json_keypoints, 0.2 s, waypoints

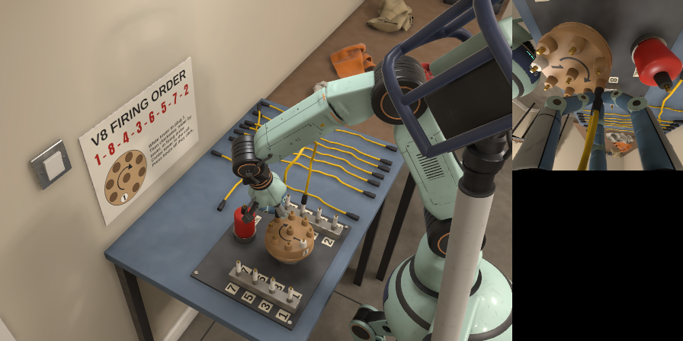R 368 79 973, -16 -35 -93, 86 -51 5, 9, tips 0 -13 145, 11 8 146, -9 7 145. Base. Camera -7 830 1904, 37 -63 -69, -86 -52 1
{"arm": {"points": [386.6, 120.2, 1084.1, 355.5, 86.2, 972.4, 380.4, 71.4, 973.7], "thumb": [0.0, -12.5, 145.1], "index": [11.4, 8.3, 145.9], "middle": [-8.6, 6.6, 144.8]}, "base": [0.0, 0.0, 0.000]}

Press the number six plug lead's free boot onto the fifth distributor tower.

{"arm": {"points": [386.8, 120.2, 1075.9, 352.3, 88.0, 964.0, 383.9, 69.3, 965.7], "thumb": [0.0, 10.0, 131.4], "index": [-17.1, -10.2, 123.1], "middle": [17.5, -10.5, 124.1]}}
